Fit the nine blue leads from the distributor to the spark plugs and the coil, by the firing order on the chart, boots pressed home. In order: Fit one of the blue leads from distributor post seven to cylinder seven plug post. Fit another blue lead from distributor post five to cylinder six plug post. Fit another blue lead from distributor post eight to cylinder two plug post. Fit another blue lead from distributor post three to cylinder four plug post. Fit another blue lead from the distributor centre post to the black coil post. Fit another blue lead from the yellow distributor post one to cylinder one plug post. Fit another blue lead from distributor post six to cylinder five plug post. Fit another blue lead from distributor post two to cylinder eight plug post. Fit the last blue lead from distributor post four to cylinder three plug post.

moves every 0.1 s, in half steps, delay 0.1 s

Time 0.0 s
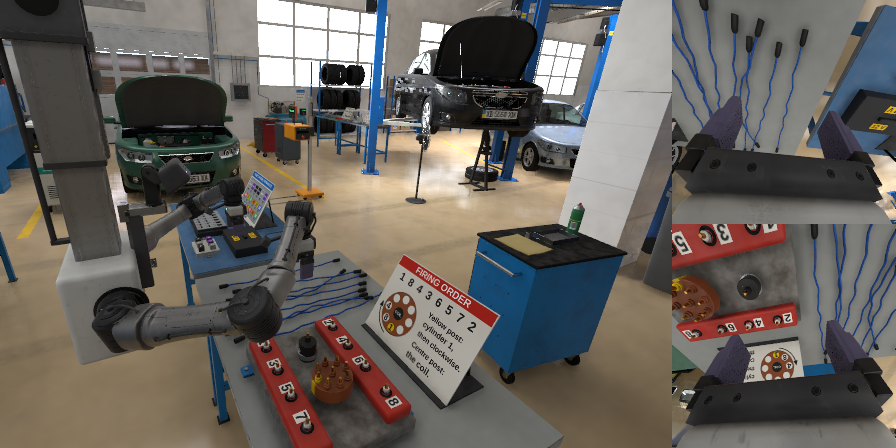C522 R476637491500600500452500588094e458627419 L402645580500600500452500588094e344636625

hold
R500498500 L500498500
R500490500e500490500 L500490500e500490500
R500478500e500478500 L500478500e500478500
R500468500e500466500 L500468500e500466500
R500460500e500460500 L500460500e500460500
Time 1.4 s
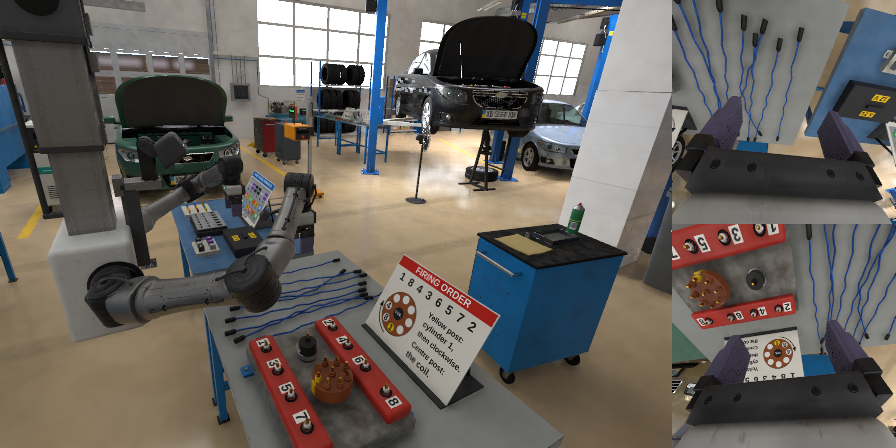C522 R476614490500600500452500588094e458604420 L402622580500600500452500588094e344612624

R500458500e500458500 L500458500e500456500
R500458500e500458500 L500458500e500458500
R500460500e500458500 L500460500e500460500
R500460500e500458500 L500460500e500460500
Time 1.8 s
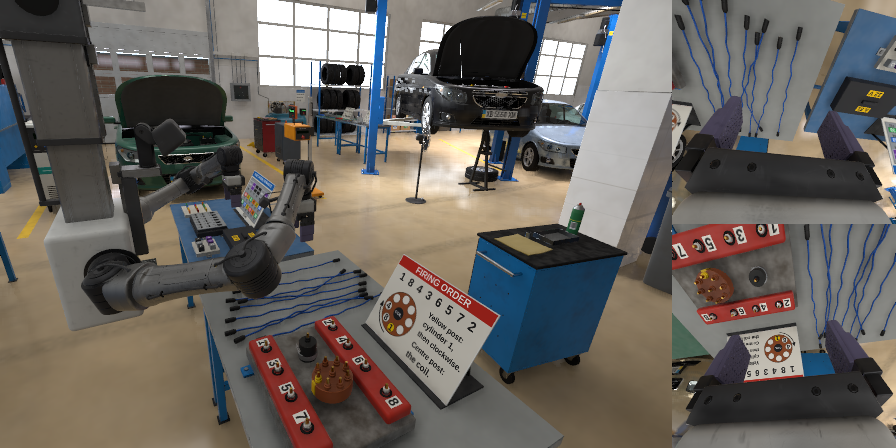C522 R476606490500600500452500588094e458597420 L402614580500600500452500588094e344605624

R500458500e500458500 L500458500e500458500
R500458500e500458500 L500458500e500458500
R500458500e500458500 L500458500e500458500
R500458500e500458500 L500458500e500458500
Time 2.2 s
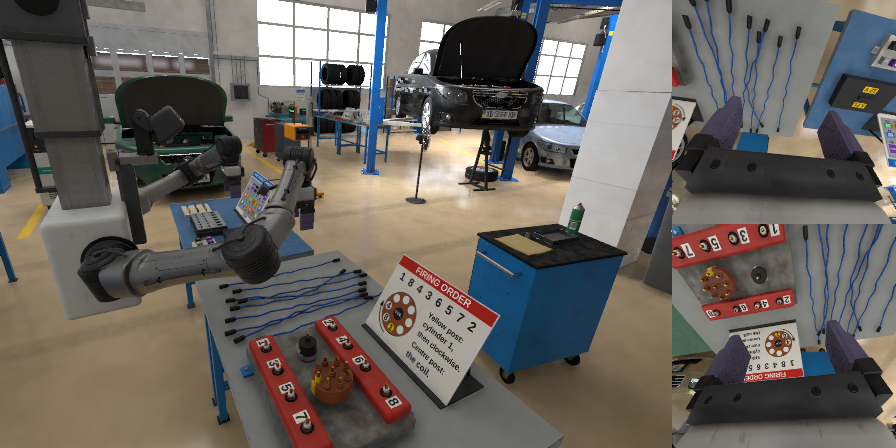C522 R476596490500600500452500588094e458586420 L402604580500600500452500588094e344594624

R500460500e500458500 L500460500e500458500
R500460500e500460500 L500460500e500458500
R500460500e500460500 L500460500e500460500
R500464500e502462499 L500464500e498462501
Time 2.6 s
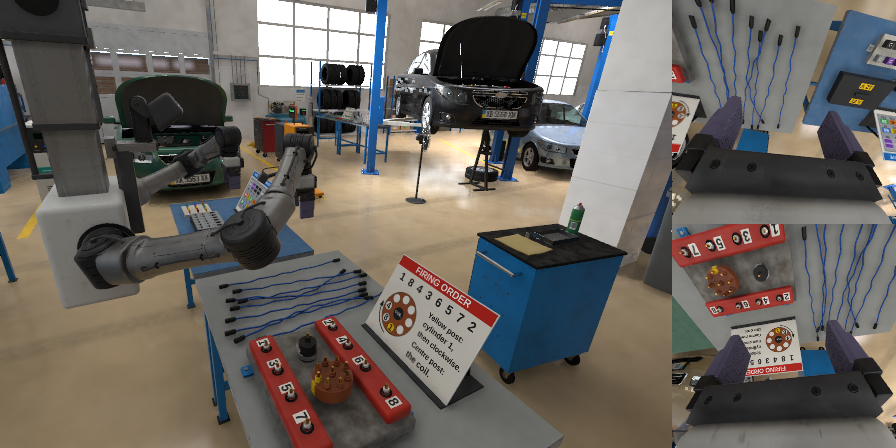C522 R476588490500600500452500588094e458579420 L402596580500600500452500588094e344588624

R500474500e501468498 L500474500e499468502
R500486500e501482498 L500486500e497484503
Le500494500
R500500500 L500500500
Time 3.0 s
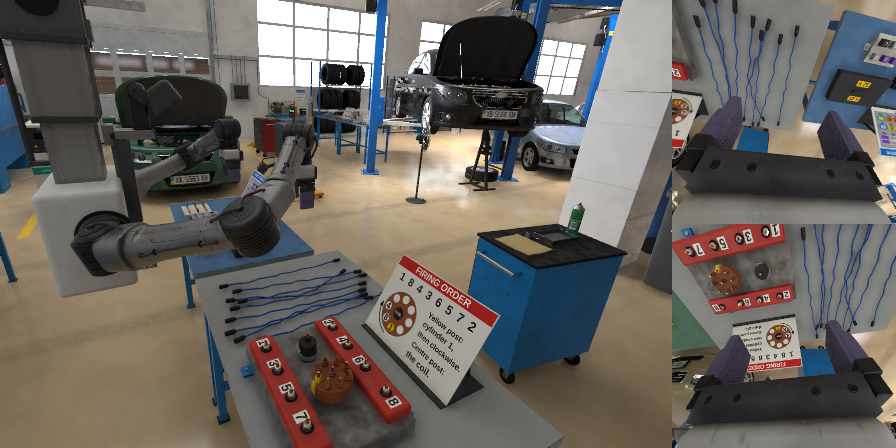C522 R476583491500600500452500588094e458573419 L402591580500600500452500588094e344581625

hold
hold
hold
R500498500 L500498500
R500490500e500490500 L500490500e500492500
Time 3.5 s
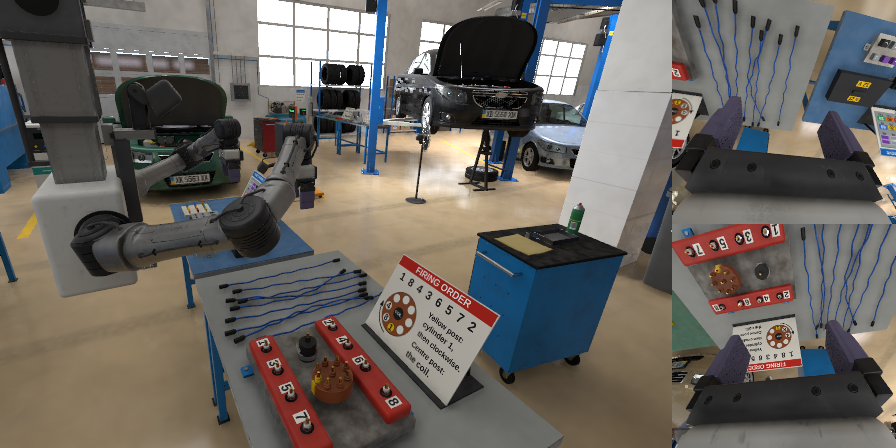C522 R476583491500600500452500588094e458573420 L402591580500600500452500588094e344581625

R500480500e500478500 L500480500e500480500
R500470500e499468498 L500470500e500470500
R500462500e500462500 L500462500e500462500
R500452500e501456502 L500452500e500454500
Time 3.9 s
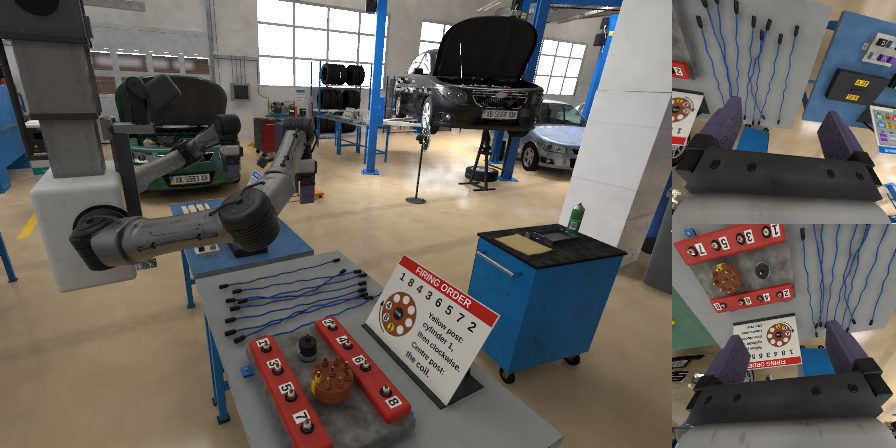C522 R476578491500600500452500588094e458569420 L402586580500600500452500588094e344578625

R500444500e499450502 L500444500e501448498
R500450500e499454502 L500450500e501454498
R500460500e501460502 L500460500e502462499
R500462500e500460500 L500460500e500460500
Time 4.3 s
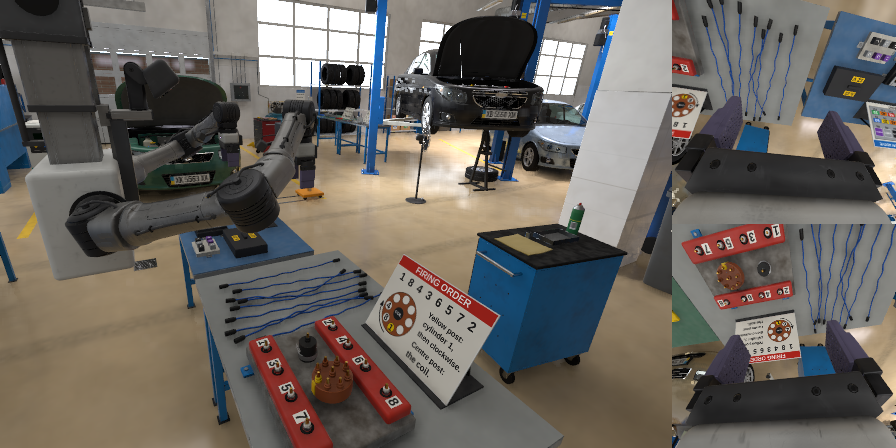C522 R476567490500600500452500588094e457559420 L402575580500600500452500588094e344568624

R500460500e500460500 L500460500e500460500
R500458500e500460500 L500460500e500460500
R500460500e500460500 L500460500e500460500
R500462500e500460500 L500462500e500460500
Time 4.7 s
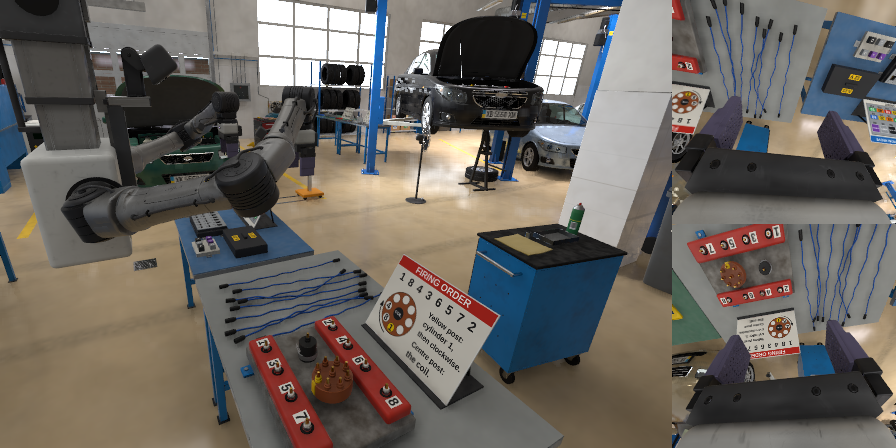C522 R476558491500600500452500588094e458549420 L402566580500600500452500588094e344557624

R500460500e500460500 L500460500e500460500
R500458500e500460500 L500460500e500460500
R500462500e500460500 L500460500e500460500
R500460500e500460500 L500460500e500460500
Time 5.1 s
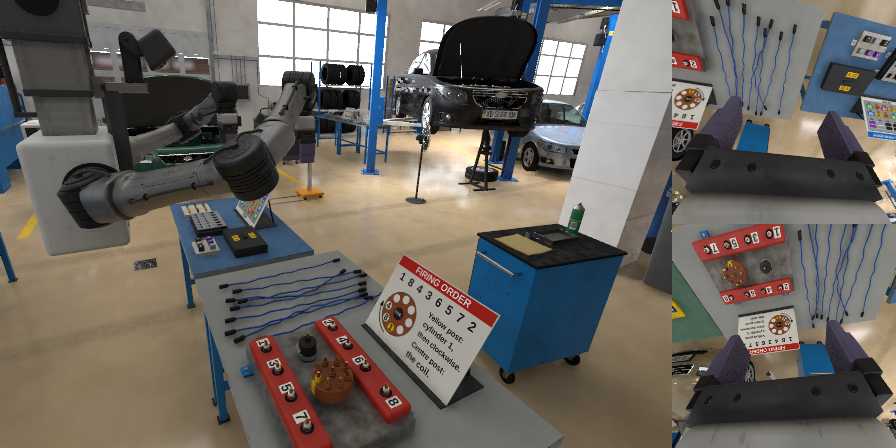C522 R476550491500600500452500588094e458542420 L402558580500600500452500588094e344551624

R500458500e500458500 L500458500e500460500
R500458500e500458500 L500458500e500460500
R500460500e500460500 L500460500e500460500
R500462500e500462500 L500462500e498460501
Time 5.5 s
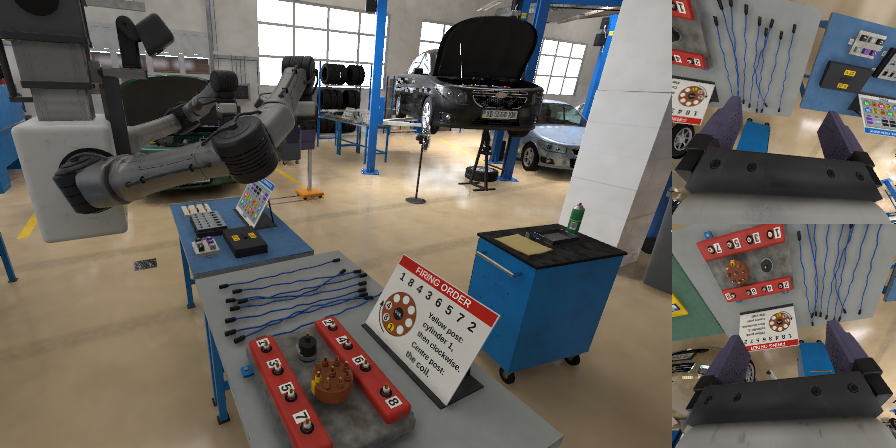C522 R476542490500600500452500588094e457533420 L402549580500600500452500588094e344542624

R500462500e500462500 L500462500e498462501
R500464500e500464500 L500464500e500464500
R500464500e500464500 L500466500e500464500
R500466500e500464500 L500466500e500464500
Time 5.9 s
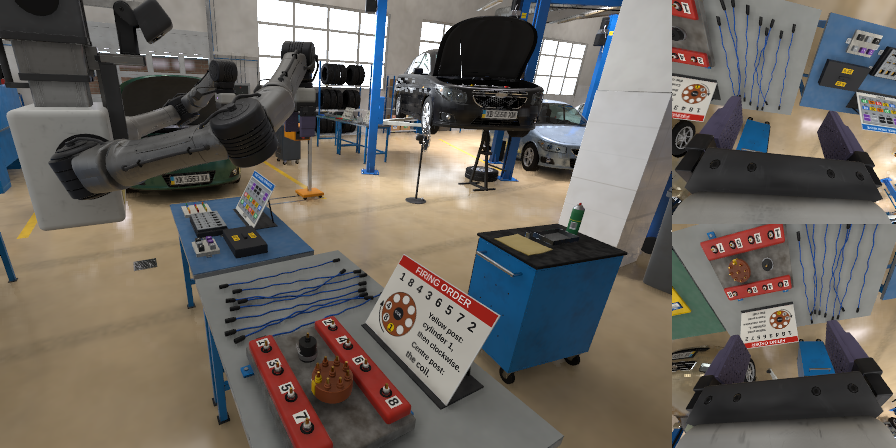C522 R476534490500600500452500588094e457526420 L402542580500600500452500588094e344534624

R500470500e501468498 L500470500e499468502
R500480500e501472498 L500478500e499474502
R500490500 L500490500e497488503
hold
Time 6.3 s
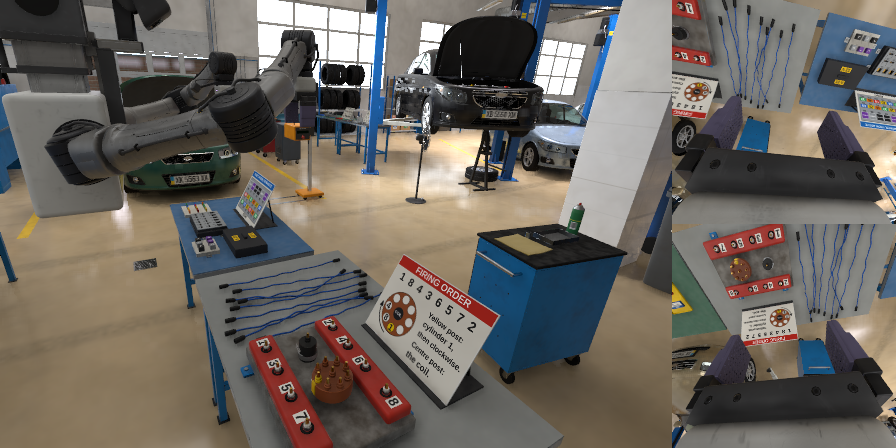C522 R476528491500600500452500588094e458518419 L402536580500600500452500588094e344527625

hold
hold
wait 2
B501500498
B503500492
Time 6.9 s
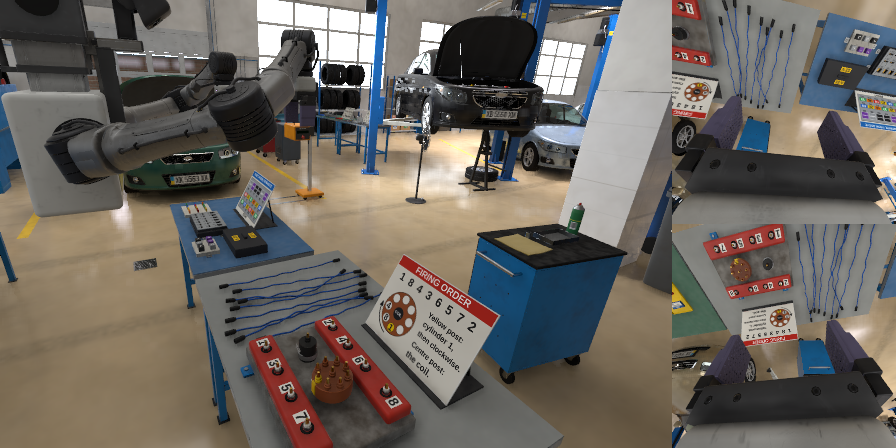C522 R476528490500600500452500588094e458518419 L402536580500600500452500588094e344527625

B507500485
B510500479
B513500473
B516501466
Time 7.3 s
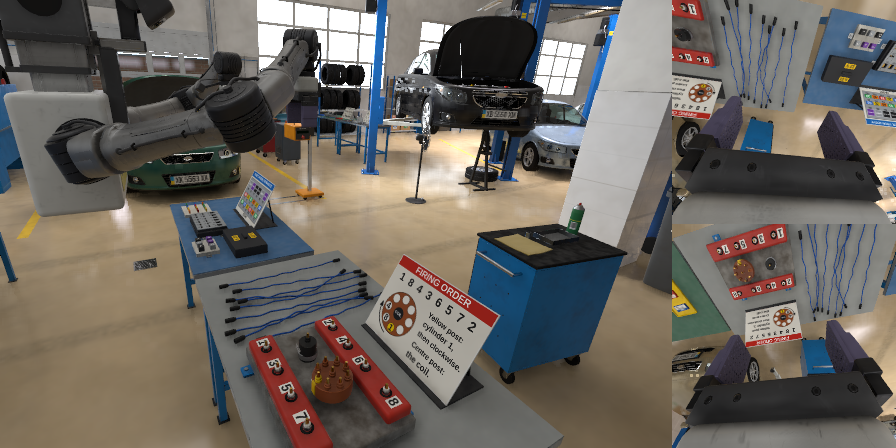C522 R479528485500600500456500590094e457518414 L409536578500600500456500590094e356527626

B519502460
B523502454
B527503448
B530505443
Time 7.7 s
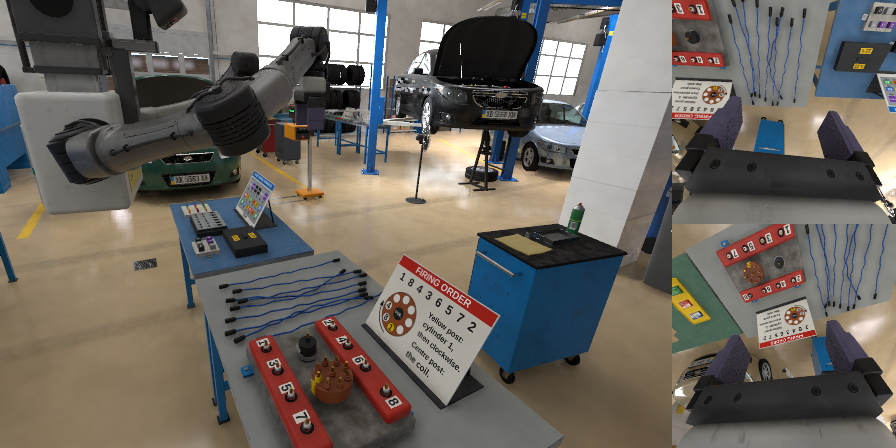C522 R485528471500600500467500595094e455518403 L428536572500600500468500595094e383527626

B533506438
B536508434
B539512430
B542515426
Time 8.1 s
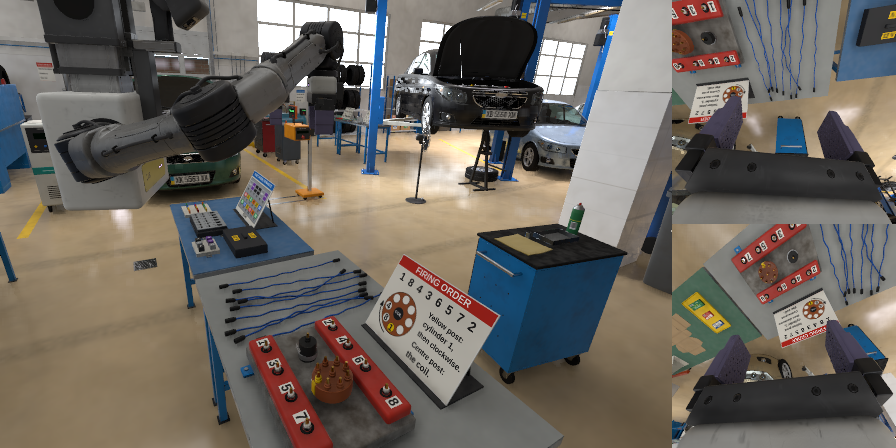C522 R493528452500600500486500599094e450518390 L455536562500600500486500599094e422527623

B544518422
B546522419
B546526418
B546529416
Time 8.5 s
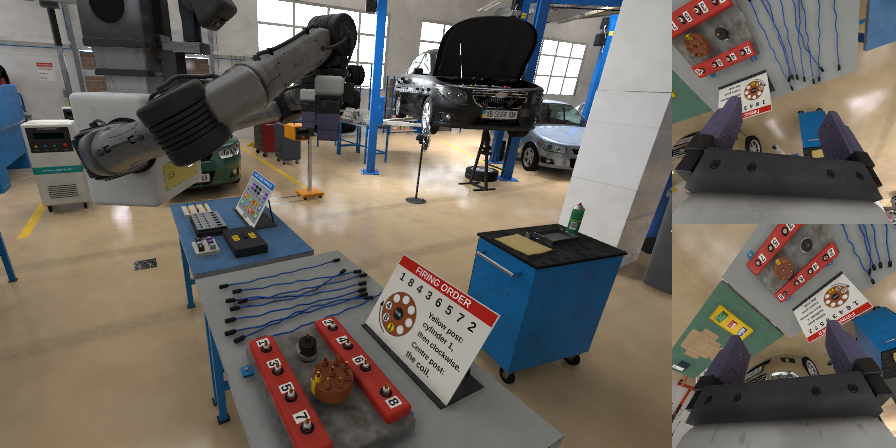C522 R497528431500600500509500600094e441518382 L486536547500600500509500600094e469527615

B546533413
B545536413
B542539413
B539542413
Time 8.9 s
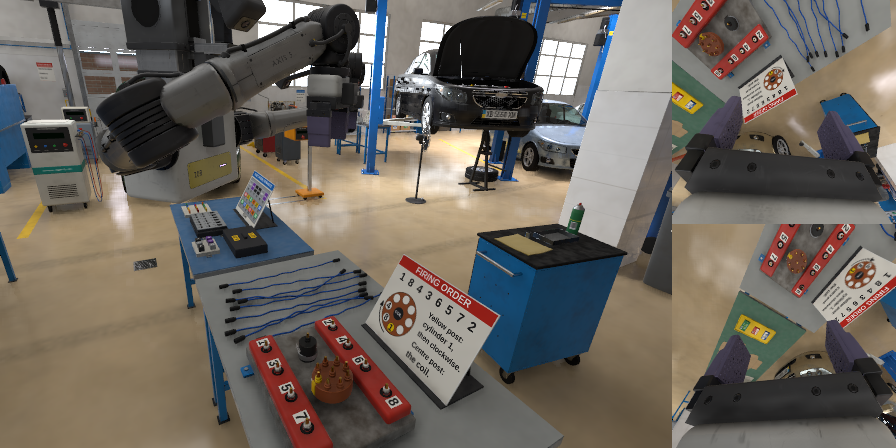C522 R496528414500600500534500594094e429518380 L514536529500600500534500594094e515527599

B536544414
B532545415
B528545417
B525545419
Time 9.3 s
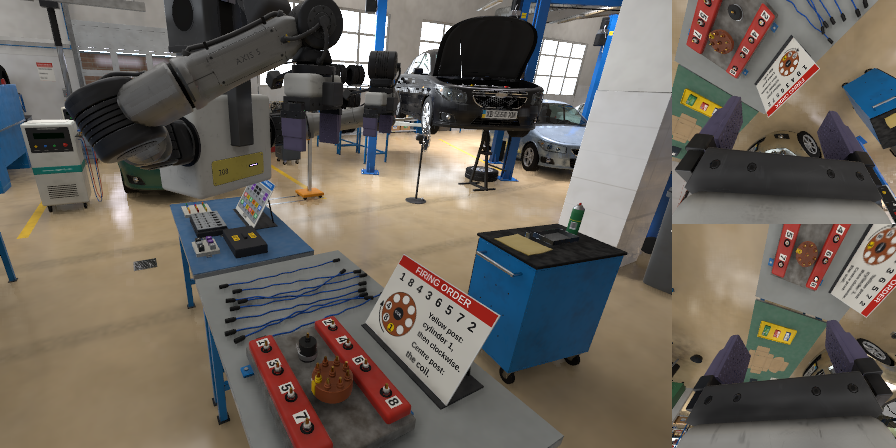C522 R489528404500600500554500584094e418518385 L532536512500600500554500584094e543527584

B521544421
B516542425
B513540429
B510538433
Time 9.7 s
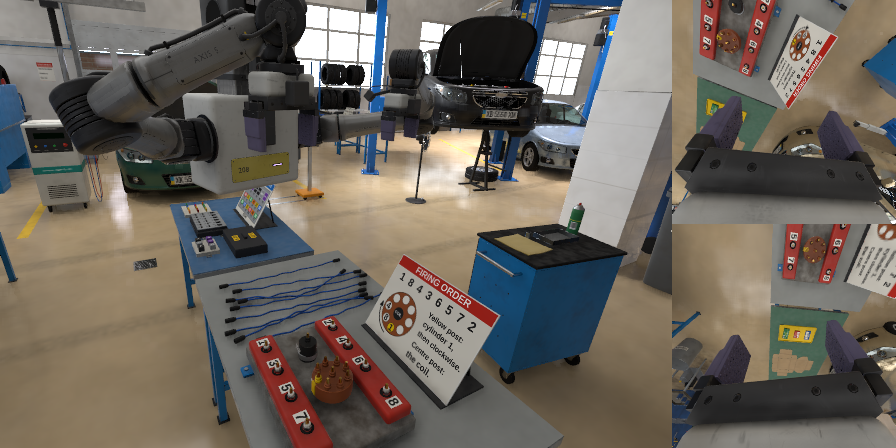C522 R475528399500600500574500568094e400518402 L545536493500600500574500568094e576527557

B507535436
B505531442
B504527447
B502524453
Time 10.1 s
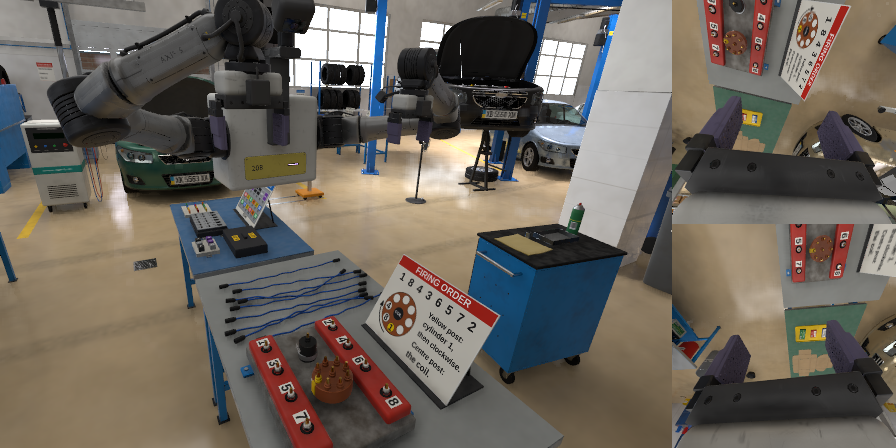C522 R463528401500600500584500555094e391518413 L547536481500600500584500555094e587527542

L500500500 B500520458
B500517464
B500514471
B499511478
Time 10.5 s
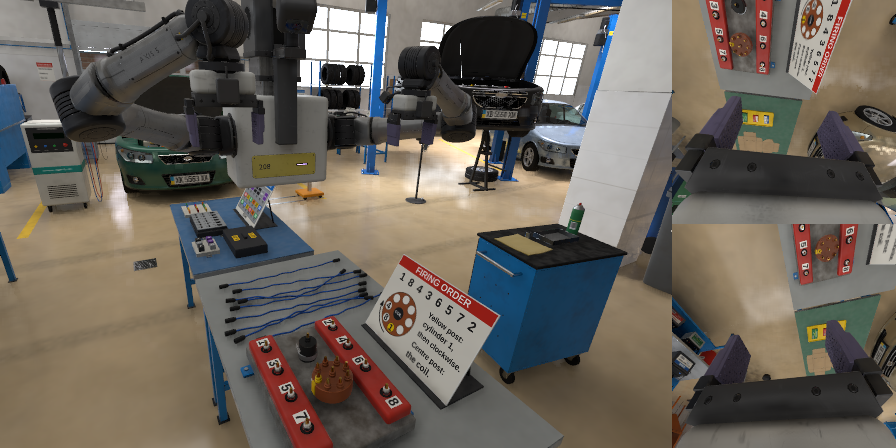C522 R452528404500600500590500543094e382518427 L546536472500600500590500543094e594527526

B499508484
B500504490
hold
hold
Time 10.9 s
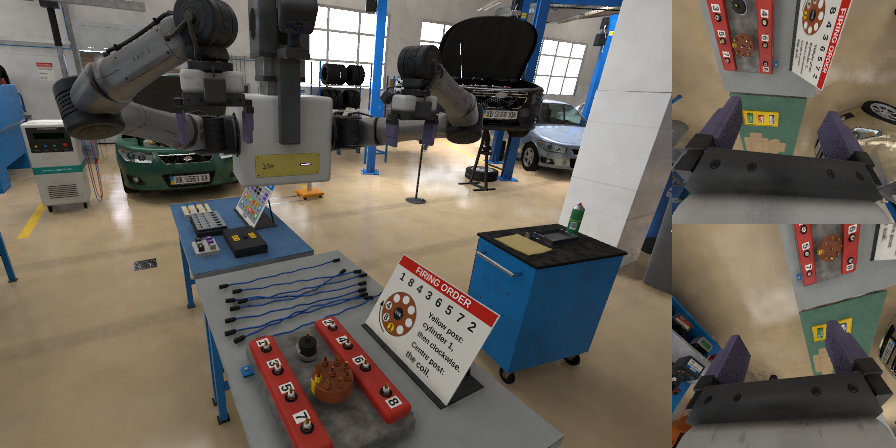C522 R448528405500600500592500539094e379518431 L546536470500600500592500539094e596527522

hold
hold
R497522505495496497466e482504503 L506520505496506499466e508502519
R495548510490490495500e464516506 L510542512493514496500
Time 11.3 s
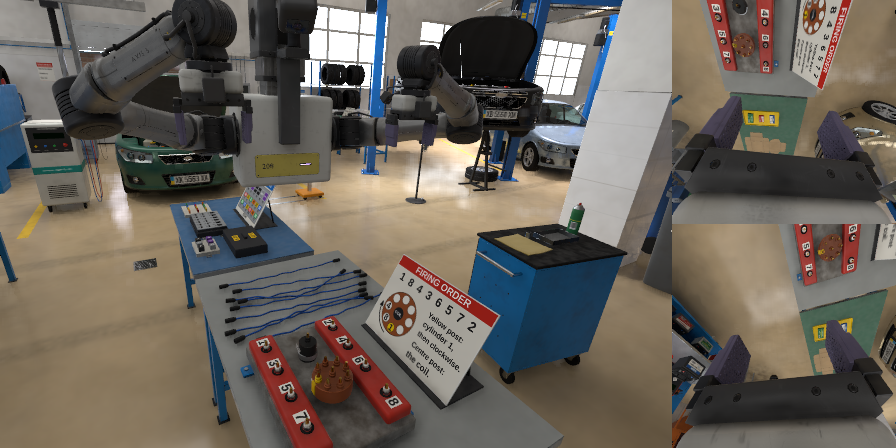C522 R448528405500600500592500539094e378518431 L545536470500600500592500538094e596527524

R490574516485484492500 L516566520488520495500
R489590518481480491500 L521582523484526496500
R488610522478476488500 L525600528482530495500
R487622525476472484500 L528610529478534496500
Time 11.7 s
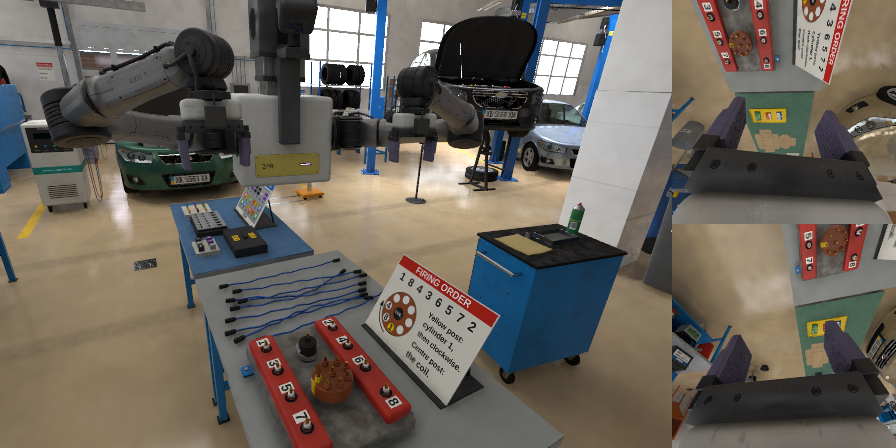C522 R446545409507599487586501550082e366528433 L549552474502599490597500523077e602537536

R485628525476472482500 L528616529477536499500
R485630527477472480500 L530618531477536499500
R487628527479472477500 L530618531477536499500
R487630525479470477500e431554550 L530620531477538501500
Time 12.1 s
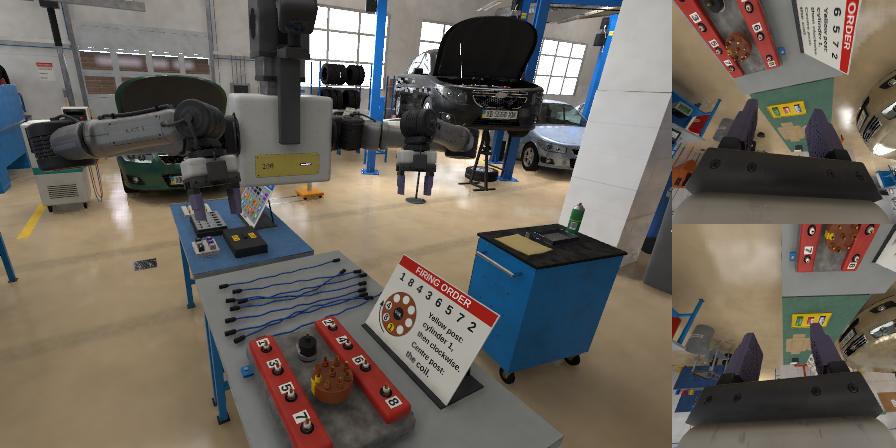C522 R444572414524593473574500567060e351544441 L555576480499596473600500497060e606549558

R488630524479470477500e436544551 L529618529476538503500
R488630524480472475500 L529618527476536505500
R488632524482472474500 L529618529477536507500
R488630524484472474500 L528616529478536509500
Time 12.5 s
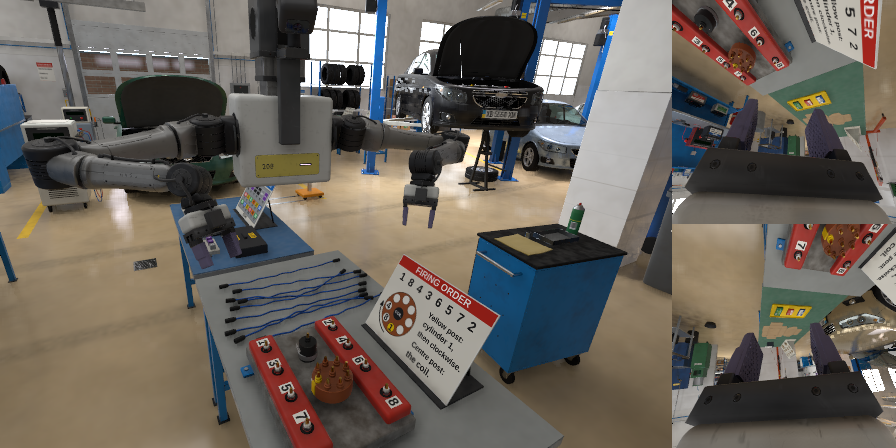C522 R441600420546583467558500581060e339554451 L561602486487590459595500470060e604552579

R484628532487470477500 L524616532480536510500
R478624544490470482500 L514614540484532509500
R467606570496472495500 L491598559491526505500
R458584596503474510500 L467578577500518500500
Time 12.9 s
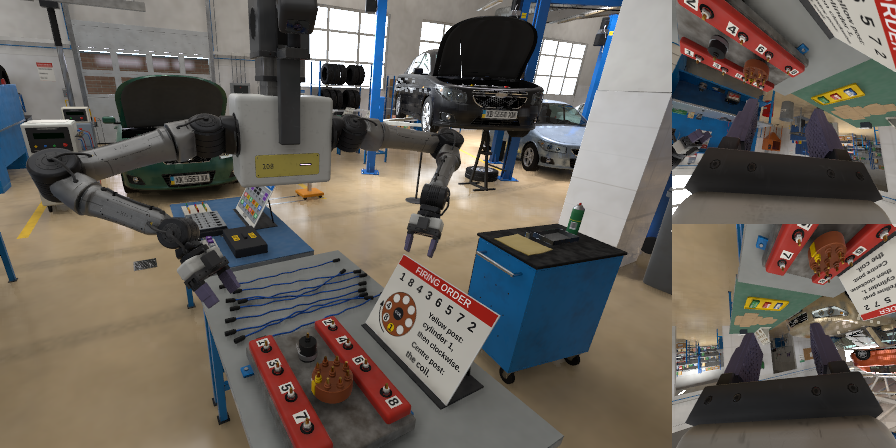C522 R439623426563572472541500591060e335560457 L565623492472583453586500449060e603553585

R450568613506474519500 L451564588505512496500
R450560617507474525500e485498519 L443558590507510494500
R449556622508476527500e491500513 L440556593508508493500
R449556622506476527500e491508513 L440556593508508493500
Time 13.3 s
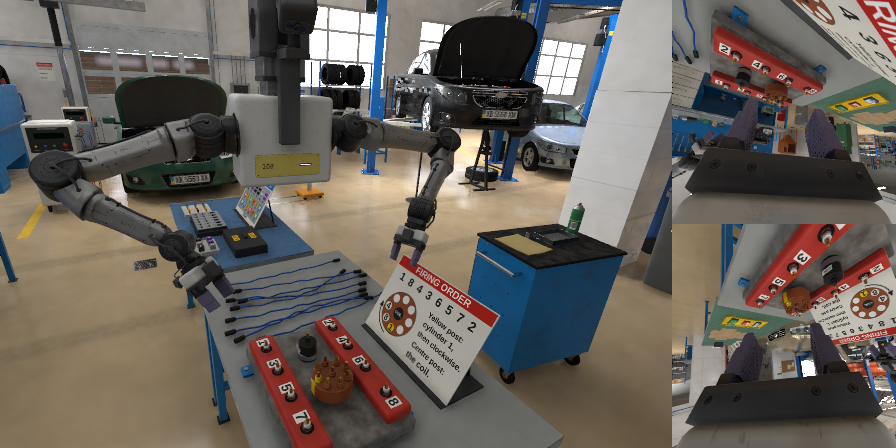C522 R428640452557581488521500598060e331562463 L555639512468585458579499439060e601554591

R448556620504474528500 L442554592508508493500
R448556620503474530500 L442554592508510493500
R450556619500476529500 L442554592510510493500
R451556621500476529500 L441554595512510492500e494536500
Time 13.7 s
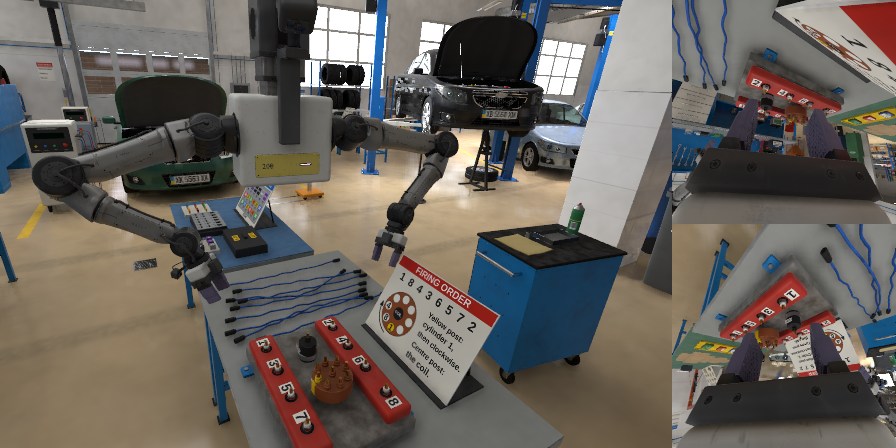C522 R417652478540592499502500600060e330568466 L542651532470589465575500434060e600558593

R453556621499478532500 L446552604515510487500e493538498
R454558618498480534500 L452548612519510480500
R456558618496482537500 L459542623525510474500
R457558615495484539500e552602520 L462538630531510470500
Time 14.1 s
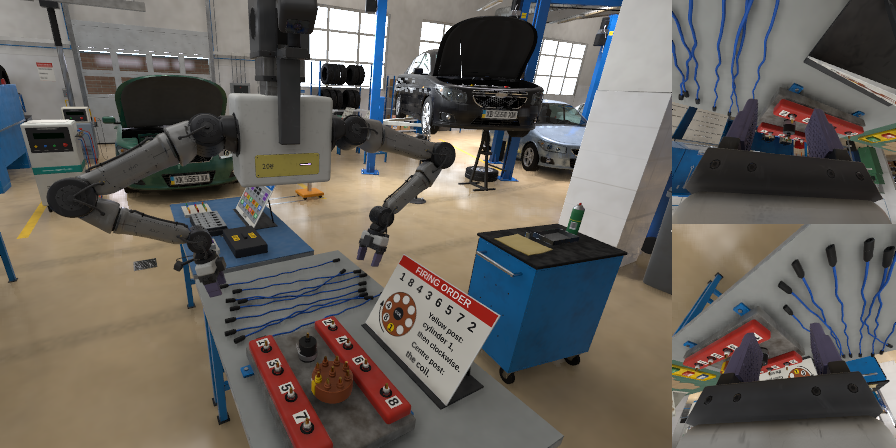C522 R408663500521598502488500599060e334579468 L532661552477594476571500430060e599565593

R461558614494486542500 L464536632532510467500
R462558611492486542500 L467536633531510466500
R461556614489486541500 L467536633531512464500
R463556613489486539500e565600577 L464536632533512463500e445594510
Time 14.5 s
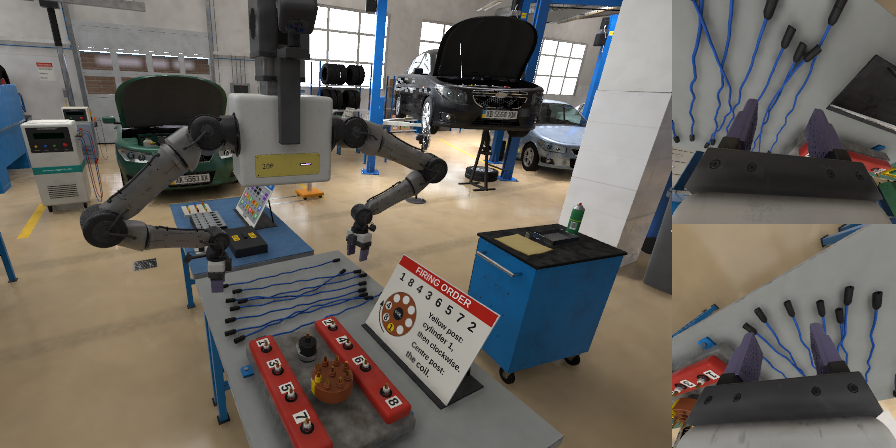C522 R398677527488599497476500597060e348606479 L524670583502600501565500424060e590583596

R463556613489486539500e566590587 L464536630531510464500e434596511
R464558611489486539500e565580599 L463536628530510462500
R463558613487488539500e562568611 L464536630530510462500
R465556613486488538500e563556619 L461536629528510462500
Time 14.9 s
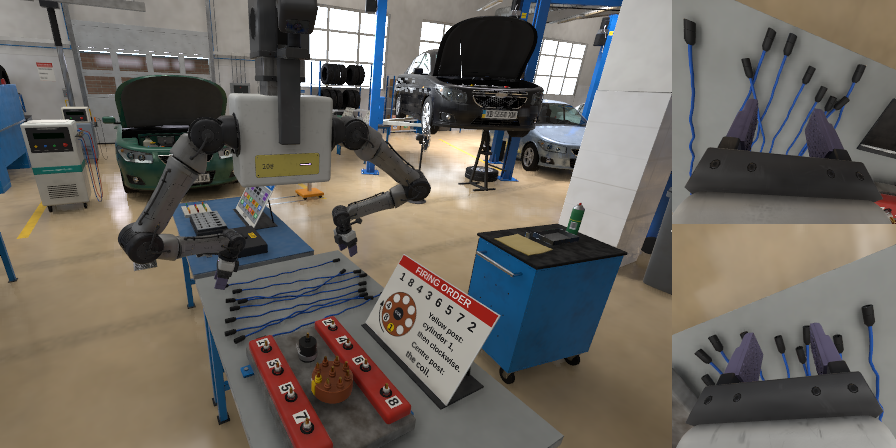C522 R391689551462591486466500594060e362624499 L516677611529593521559500419060e575602600

R467554612486486536500e563544625 L463536626526512461500
R467550606485488534500e563532627 L463536622526510463500
R473540590486490531500 L470538609524508468500
R481524570489490526500 L476542595519506471500
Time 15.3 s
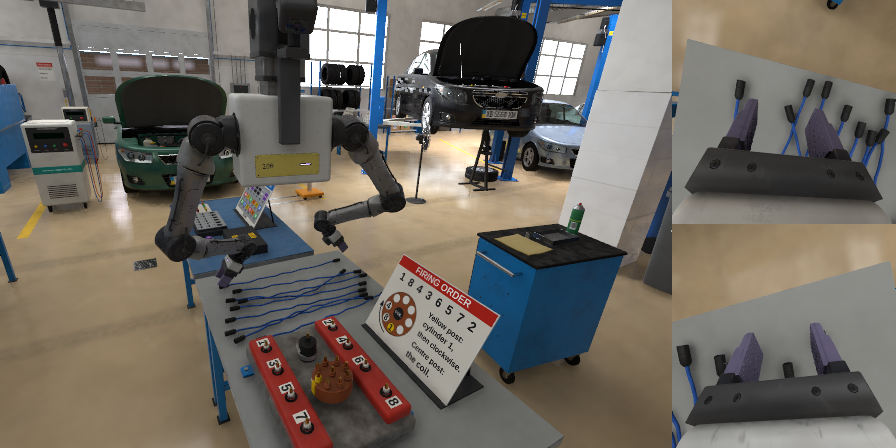C522 R383700574442576472457501590060e375631526 L509685637555577533552500415060e553614607

R492500544491490519500 L486544573513504480500
R501482523494492514500 L495548554511502486500
R504474505497496509500 L504544534506500492500
R505476496497498505500 L505534524
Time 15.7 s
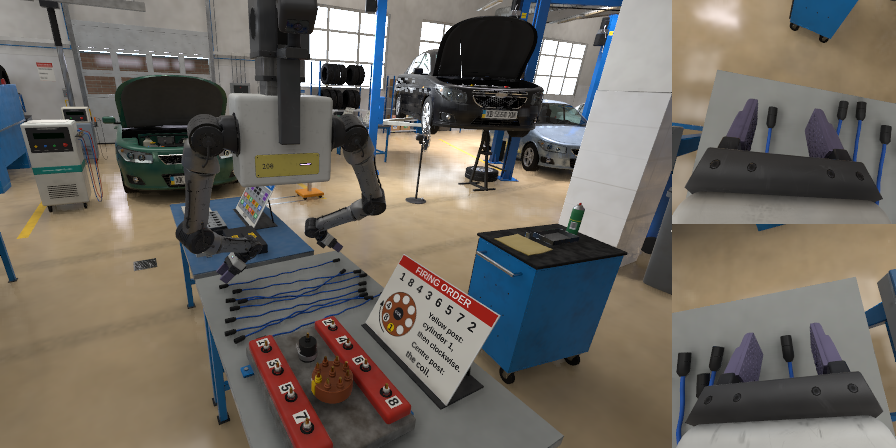C522 R382700583435567464452500587060e380631535 L506692651565566537549500413060e541618611

R501486498499498502500 L502518512502500499500
R502496499 L501508504502500499500
hold
hold
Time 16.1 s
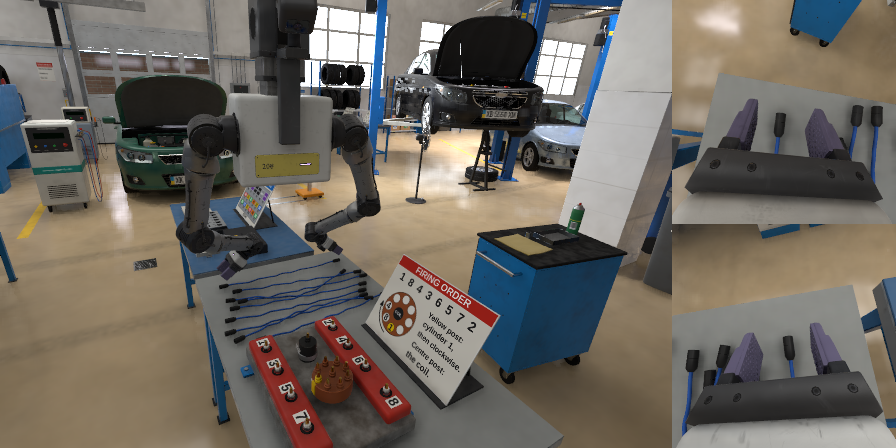C522 R383697583434564462450500587060e380631535 L507697654567564538549500413060e537619611

hold
R500512500498500501467 L502512499500500500467
R499526498 L502526499
R499538498500500500500 L501538498500498500500
